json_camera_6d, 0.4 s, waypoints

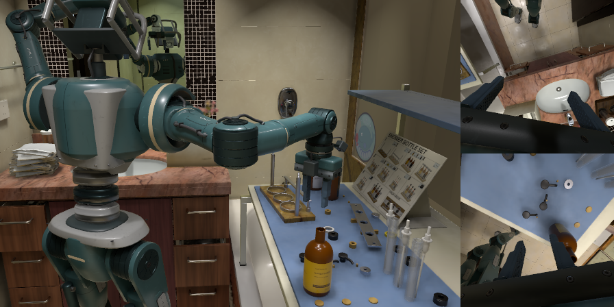R 222 120 1001, 0 96 28, 73 19 -65, 43. L -429 -359 1407, 0 96 28, -90 -12 41, 110. Base. Camera 1462, 0 -96 -28
{"right": {"position": [0.222, 0.120, 1.001], "rotation": [0.681, -0.204, 0.703, 0.732, 0.194, -0.653], "gripper": 0.043}, "left": {"position": [-0.429, -0.359, 1.407], "rotation": [-0.430, 0.252, -0.867, -0.903, -0.120, 0.413], "gripper": 0.110}, "base": [0.000, 0.000, 0.000]}

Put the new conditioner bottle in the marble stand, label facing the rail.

{"right": {"position": [0.217, 0.154, 0.914], "rotation": [0.709, -0.195, 0.678, 0.705, 0.202, -0.679], "gripper": 0.043}, "left": {"position": [-0.429, -0.359, 1.407], "rotation": [-0.430, 0.253, -0.867, -0.903, -0.120, 0.412], "gripper": 0.110}, "base": [0.000, 0.000, 0.000]}
